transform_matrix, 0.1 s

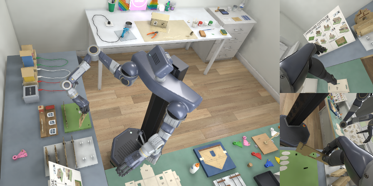R 392 -294 881, 14 22 -97, -56 82 10, 0, tips 14 38 125, 24 52 126, 6 54 125, -11 42 58, -22 42 52. L 450 221 977, 18 -4 -98, -97 17 -18, 96, tips 15 12 123, 21 -106 124, 4 -106 125, -13 -107 122, -28 -104 102. Base. Camera 867 487 2147, -54 -40 -74, -72 68 17
right matrix: -0.814 -0.563 0.141 0.392 -0.529 0.820 0.219 -0.294 -0.239 0.104 -0.965 0.881; gripper: 0.000; thumb: 0.014 0.038 0.125; index: 0.024 0.052 0.126; middle: 0.006 0.054 0.125; ring: -0.011 0.042 0.058; little: -0.022 0.042 0.052
left matrix: -0.178 -0.968 0.179 0.450 -0.984 0.175 -0.037 0.221 0.004 -0.183 -0.983 0.977; gripper: 0.096; thumb: 0.015 0.012 0.123; index: 0.021 -0.106 0.124; middle: 0.004 -0.106 0.125; ring: -0.013 -0.107 0.122; little: -0.028 -0.104 0.102
base: 0.000 0.000 0.000

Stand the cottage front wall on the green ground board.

right matrix: -0.730 -0.677 0.096 0.394 -0.658 0.734 0.171 -0.312 -0.186 0.061 -0.981 0.881; thumb: 0.015 0.047 0.122; index: 0.023 0.048 0.125; middle: 0.006 0.050 0.123; ring: -0.011 0.043 0.058; little: -0.021 0.042 0.052
left matrix: -0.178 -0.968 0.178 0.450 -0.984 0.174 -0.038 0.221 0.005 -0.182 -0.983 0.977
